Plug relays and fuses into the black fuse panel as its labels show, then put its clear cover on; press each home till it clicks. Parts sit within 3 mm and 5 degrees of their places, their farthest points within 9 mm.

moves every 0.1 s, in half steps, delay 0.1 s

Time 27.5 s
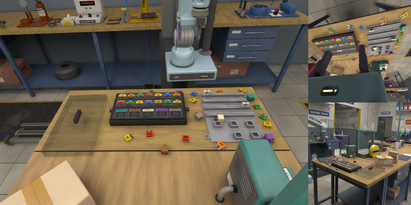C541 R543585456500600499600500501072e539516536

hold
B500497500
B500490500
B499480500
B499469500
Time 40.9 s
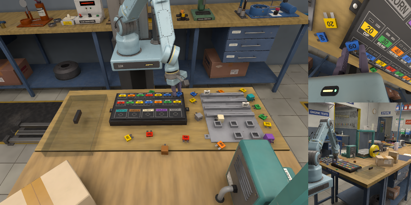C541 R519643428515598484429500429026e493527480

R500508498
R500500500
hold
hold
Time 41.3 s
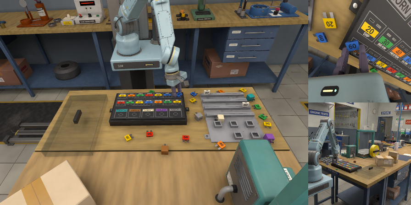C541 R519643428515598485429500429026e493527480

hold
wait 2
R500500498500500500510
R500500498500500500505
hold
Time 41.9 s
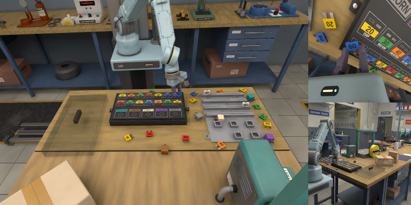C541 R519643428515598484429500429032e493527480

hold
hold
hold
R500500498511500511500
R500498496522500523500
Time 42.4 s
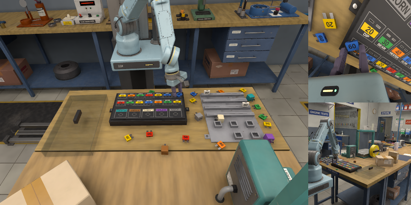C541 R519643428512598488429500430031e496528480

R504496496525500525500
R502496496525502525500
R500496496525502525500
R502498496527500527500
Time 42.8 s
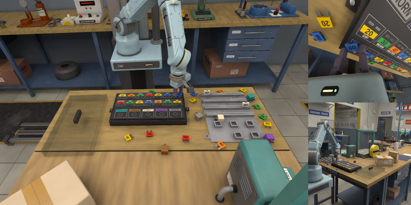C541 R520642427494600507429500430031e506536481

R502498498525500527500
R504500498525502525500
R504500498525502525500
R502502496525502525500
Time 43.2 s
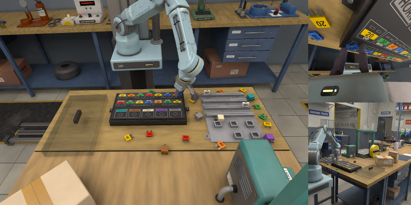C541 R520642426475593526429500430031e512548476

R502502498527500525500
R502504498526500523500
R502502500515502514500
hold
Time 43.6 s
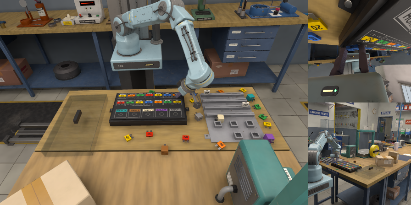C541 R521642426461583540428500430031e514560471

hold
R500502500500500500485
hold
hold
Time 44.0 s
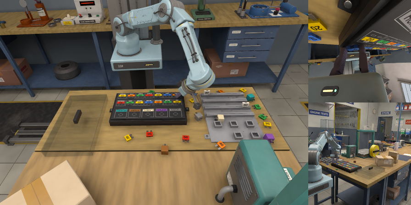C541 R521642426461583541428500431027e514561471

hold
hold
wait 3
R500486500
R498474500
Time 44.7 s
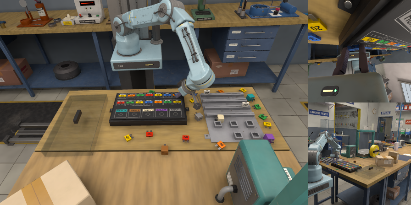C541 R521642426461583541428500431026e514560471

R492474499501498492500
R484482496500496482500
R475486491497494473500
R467488490496492467500
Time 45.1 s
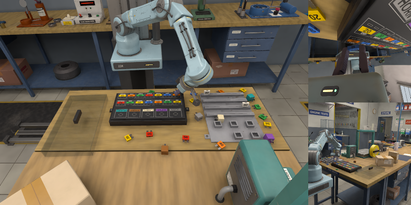C541 R519637425468586540430506429026e509552471

R463492490496492463500
R463492488494492463500
R465492488492490465500
R467492490490488467500
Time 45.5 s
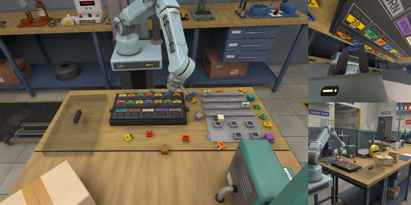C541 R510635423490593534438521424026e497540470

R467494492490488467500
R469494492488488466500
R471494491483488468500
R471494491481486472500
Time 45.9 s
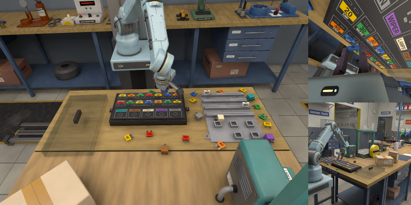C541 R503634421511596525452527416026e483532469

R471494491479486475500
R473494493474486477500
R475494493472484483500e441470509
R475494493469484487500
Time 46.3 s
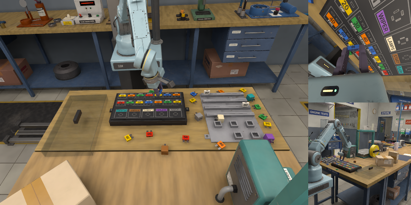C541 R497633419527596509467518408026e470525471

R479496494469486492500
R479496494466486498500
R478496496466488502500
R480496496465490504500
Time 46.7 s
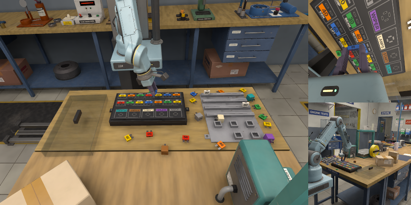C541 R492631417531594489478496403026e461521474

R483496494465490508500
R483496494465490510500
R484498496466490512500
R484498496466492516500
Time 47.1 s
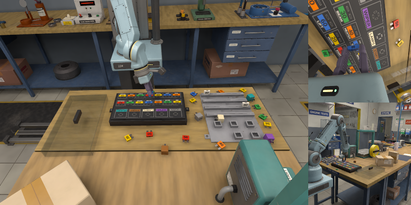C541 R488631416527590466486469406026e454518476

R488498497468494519500
R488500497468494519500
R490502497468494519500
R490502497470496519500
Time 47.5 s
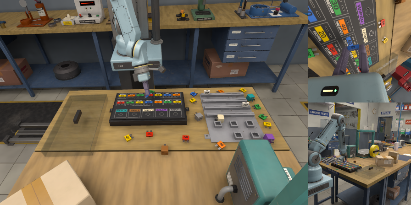C541 R486631416517582446497445416026e455518476

R492502497470498521500
R492502497469498523500
R494502497469498523500
R496504500471498523500
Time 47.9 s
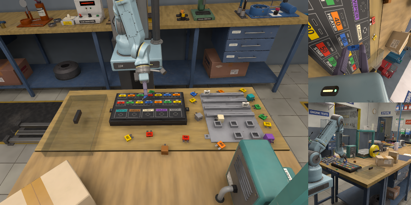C541 R484631415506570428509428431026e462521474

R498506500476498519500
R500508500482494520500
R498506498489474545500
R500502500498452572500
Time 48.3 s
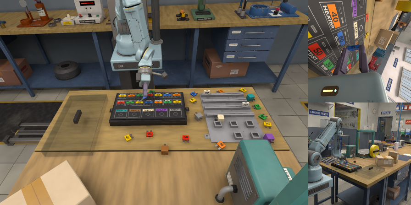C541 R483633415499557418525421444026e470525471

R500500500502440587500
R500498500502438589500
R500500500502438589500
R500500500502440589500
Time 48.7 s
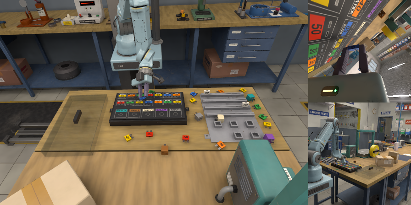C541 R483633415499557418587460471026e480525475

R500500500502440587500
R500500500502440589500
R500498500500440589500e562512525
R500500500500438589500
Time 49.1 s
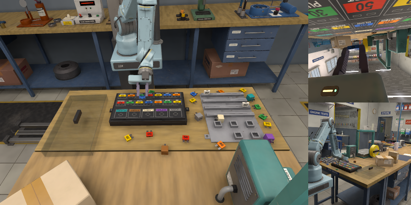C541 R483633415498557418596525515026e493526480

R500500500502440587500
R500500500502440587500
R502500500502438589500
R500500500500440587500
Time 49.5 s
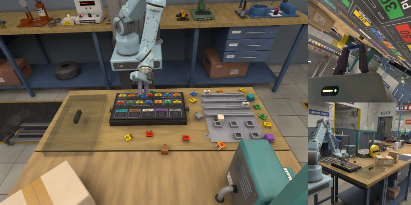C541 R483633415499557418544574551026e505531485

R500498500500438589500
R500498500502438589500e571544534
R500500500502440587500
R500500500500440587500
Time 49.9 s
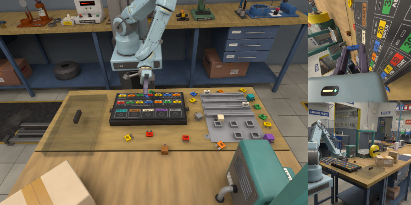C541 R483633415499557418464576554026e520540492

R500500500500440587500
R500500500501442583500
R502500500501456564500
R502500500500474540500
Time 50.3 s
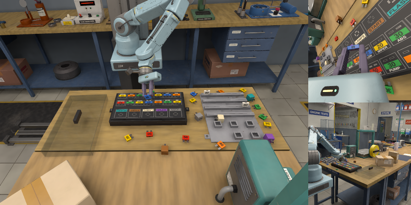C541 R483633415499557418409534524026e532553499

R500500500501480530500
R500500500501480528500
R502502500501478528500
R502504500501480526500
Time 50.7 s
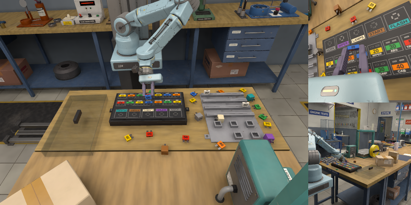C541 R484633415499557418401510508026e537560501

R500512500500488516500
R500520500
R500518500
hold
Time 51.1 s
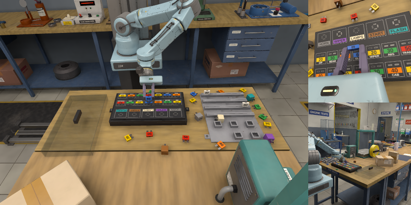C541 R484636415499557418400500501026e539565501

hold
hold
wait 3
R498502498
R496506498502502502500
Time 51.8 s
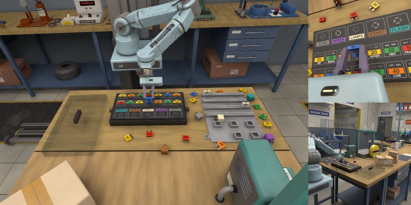C541 R484636415500557418400501501026e538565501

R496510500
R500510500
R500510500
R500510500
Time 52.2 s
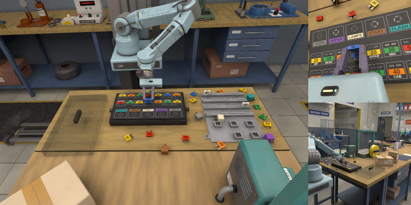C541 R483638415498557418400500502026e539567500

R500512500
R500514500
R502516498
R502516498
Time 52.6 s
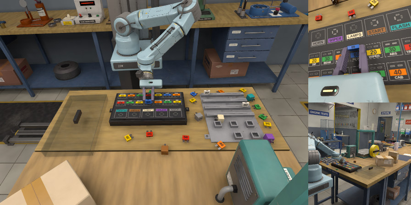C541 R483640415498557418400500502026e539569500

R502518498
hold
hold
R502518498
R502520498
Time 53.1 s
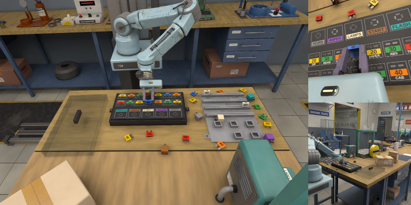C541 R483640415498556417400501502026e539570500

R502522498
hold
hold
R500508498
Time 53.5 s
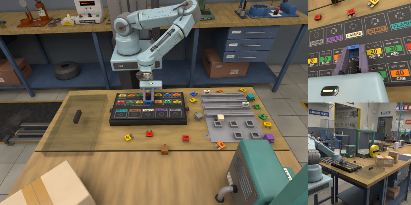C541 R483641415498556417400500502026e540571500

R500504498504498502510
R500502498504498502503
R500502498
hold
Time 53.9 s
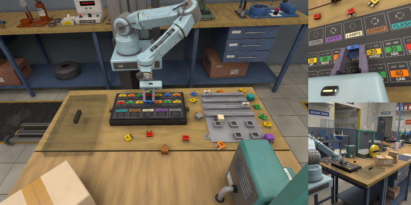C541 R483641415498557418400500502029e539570499

hold
hold
R500476502
R500456498
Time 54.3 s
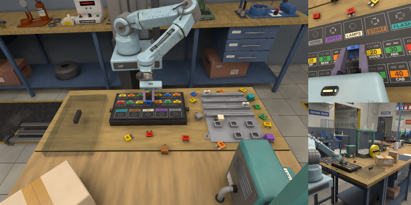C541 R483640415498558418400499501029e539568500

R506460479504504502500
R513476455507508509504
R517494434513510511500
R521506420517510512500
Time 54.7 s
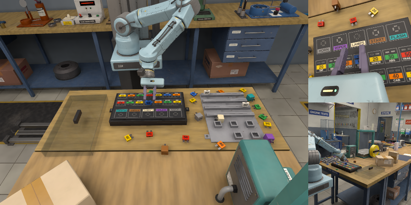C541 R486634406492562422400494506033e536560499

R521510416519508510500
R521510424521506506500e410426424
R517508436518504500500e392422420
R511504451514502498500e399442432
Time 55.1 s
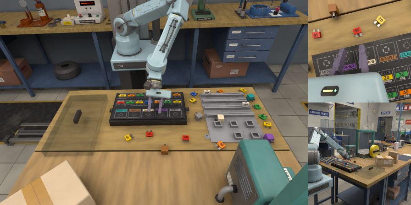C541 R490636389485572432401488509033e518547483

R513506459512500497500
R512504461511500495500e398468438
R511504457511500495500e396480438
R515510453513500493500e396500436
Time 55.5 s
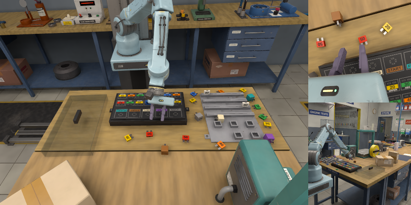C541 R492636380486577438401490509033e496540470

R518512450515500492500e402520437
R516512445515500492500e414536440
R519512440515498492500e426554439
R521516434517498490500e440574441
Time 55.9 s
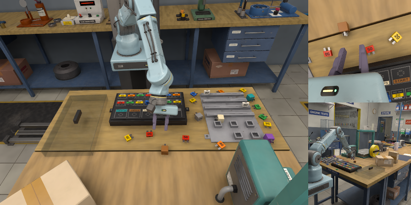C541 R496638367491584447401494509033e478548456

R519520434517498490500
R517528441515498492500
R513528455511500493500
R507518477505500494500
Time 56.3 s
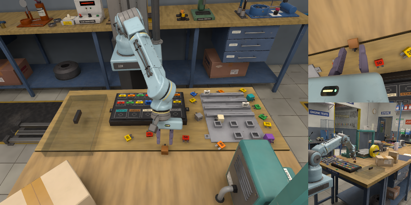C541 R499643355496590457400500508033e472567447

hold
hold
hold
hold
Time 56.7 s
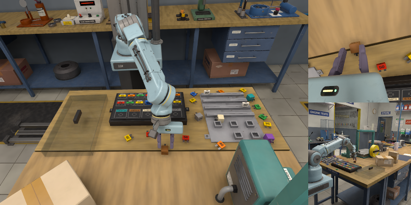C541 R499644354498590457400501508033e472569446

hold
R500514500
R498528500
R498530500
R500524502
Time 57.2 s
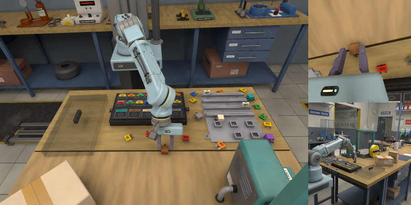C541 R499648354498590457400501508033e472571446

R500518502
R500512500
hold
hold
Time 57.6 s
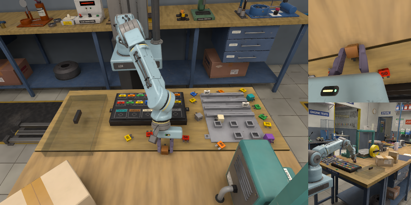C541 R499651354498590457400501508033e472573445

R502500500500502500482
hold
R500500500
hold
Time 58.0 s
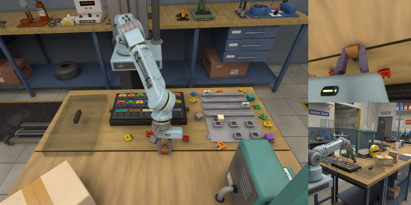C541 R499651354497590457400501509026e472573446

hold
hold
R500486500
R500472502500498500500
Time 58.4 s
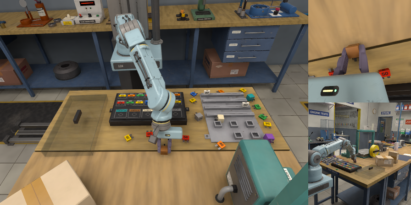C541 R499650354497590457400501509025e472572446

R496462516500496500500
R489462531502492500500
R480466552502488500500
R476472572502486500500
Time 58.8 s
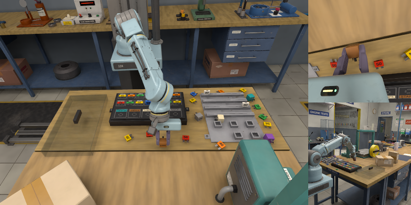C541 R497642361500590457400501503025e468559449

R473474583502486500500
R471478583500484500500
R470484585500484500500
R470488587502484500500
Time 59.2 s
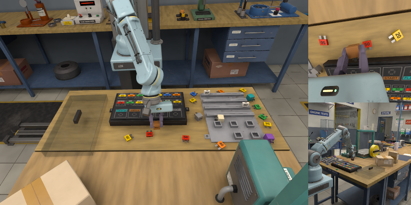C541 R491637379504590457400500490025e462540458

R470496585502484500500
R471504583500484500500
R476510570500486500500
R485516547500490500500
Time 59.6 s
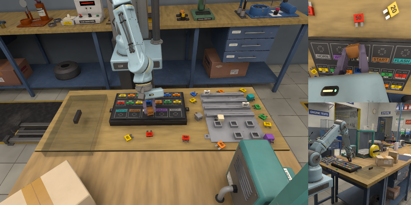C541 R485638397509590458402500479025e460529466

R491514523500494500500
R499506508
hold
hold
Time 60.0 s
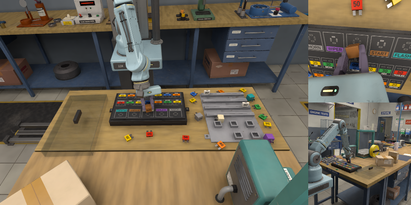C541 R484640400510590458403500476025e461528466

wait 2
R500504500
R500508500
R500510500
R500510500
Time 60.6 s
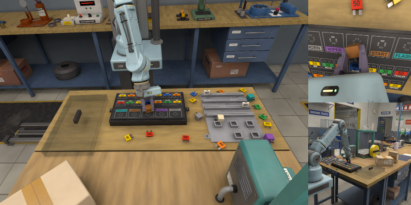C541 R484641400510590458403500476025e463529466

R500510500
R500508500
R500500500
hold
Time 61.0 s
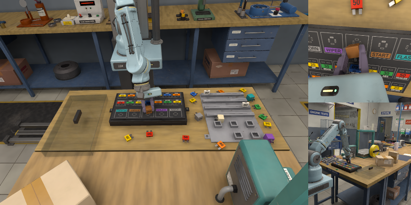C541 R484642400511590458403500476025e463529466

hold
hold
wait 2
R500500500500500500510
R500500500500500500505
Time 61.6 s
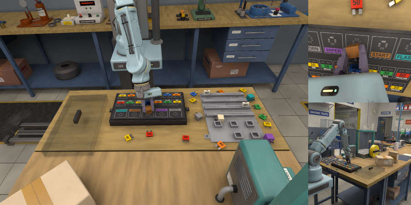C541 R484642400510590458403500476026e463529466

hold
hold
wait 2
R498502500512500503500
R498500500523500507500
